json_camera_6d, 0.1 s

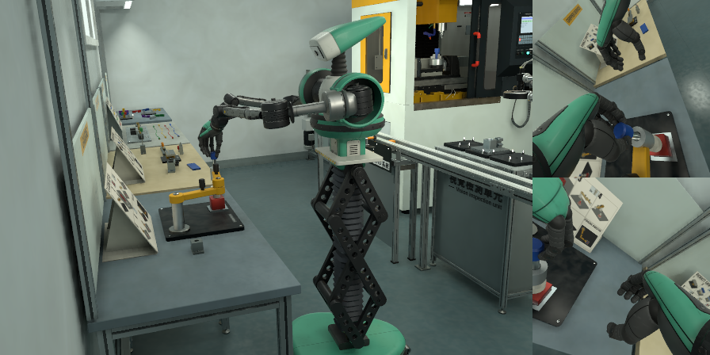R -249 -151 2305, 5 96 27, -98 10 -18, 51, tips 15 14 124, 21 79 126, 4 80 125, -12 80 122, -28 82 110. L -222 -101 2144, 3 96 27, 63 19 -75, 19, tips 15 -29 123, 21 -62 125, 4 -64 126, -12 -58 122, -27 -60 109. Base. Camera 717, -5 -96 -26
{"right": {"position": [-0.249, -0.151, 2.305], "rotation": [0.196, 0.253, -0.947, -0.980, 0.095, -0.177], "gripper": 0.051, "thumb": [0.015, 0.014, 0.124], "index": [0.021, 0.079, 0.126], "middle": [0.004, 0.080, 0.125], "ring": [-0.012, 0.080, 0.122], "little": [-0.028, 0.082, 0.110]}, "left": {"position": [-0.222, -0.101, 2.144], "rotation": [0.775, -0.192, 0.602, 0.631, 0.194, -0.751], "gripper": 0.019, "thumb": [0.015, -0.029, 0.123], "index": [0.021, -0.062, 0.125], "middle": [0.004, -0.064, 0.126], "ring": [-0.012, -0.058, 0.122], "little": [-0.027, -0.060, 0.109]}, "base": [0.000, 0.000, 0.000]}

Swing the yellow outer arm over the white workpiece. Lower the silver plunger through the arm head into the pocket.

{"right": {"position": [-0.249, -0.151, 2.305], "rotation": [0.196, 0.253, -0.947, -0.980, 0.095, -0.177], "gripper": 0.051, "thumb": [0.015, 0.014, 0.124], "index": [0.020, 0.080, 0.125], "middle": [0.004, 0.080, 0.125], "ring": [-0.012, 0.080, 0.122], "little": [-0.028, 0.082, 0.110]}, "left": {"position": [-0.221, -0.086, 2.146], "rotation": [0.775, -0.191, 0.602, 0.631, 0.194, -0.751], "gripper": 0.004, "thumb": [0.018, -0.060, 0.111], "index": [0.020, -0.043, 0.118], "middle": [0.005, -0.051, 0.120], "ring": [-0.012, -0.058, 0.122], "little": [-0.027, -0.060, 0.109]}, "base": [0.000, 0.000, 0.000]}
